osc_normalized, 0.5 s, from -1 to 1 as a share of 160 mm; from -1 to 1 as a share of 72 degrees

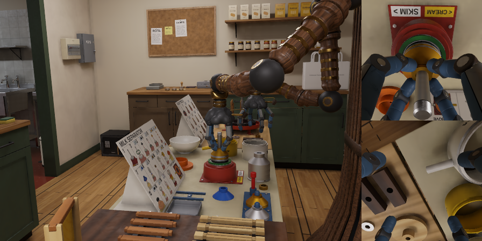R 399 -350 920, -1 0 -100, 93 36 -1, 148, tips 0 -84 179, 84 0 179, 0 84 179, -83 0 179. L 551 103 924, 0 0 -100, -72 69 0, 30, tips 0 25 179, 25 1 178, 0 -25 178, -26 0 179. Base. Camera 382 1612 1337, 22 -96 -19, -98 -22 -3

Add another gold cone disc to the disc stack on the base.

[0.000, 0.000, 0.000, 0.000, 0.000, 0.000, -0.52, 0.000, 0.000, 0.000, 0.000, 0.000, 0.000, 0.000, 0.000, 0.000, 0.000, 0.000, 0.000, 0.000, 0.000, 0.000, 0.000, 0.000, 0.000, 0.53, 0.000, 0.083, 0.011, 0.063, 0.003, 0.008, 0.005, -0.064, 0.014, -0.058, 0.003, 0.008, 0.000, 0.000, 0.000]
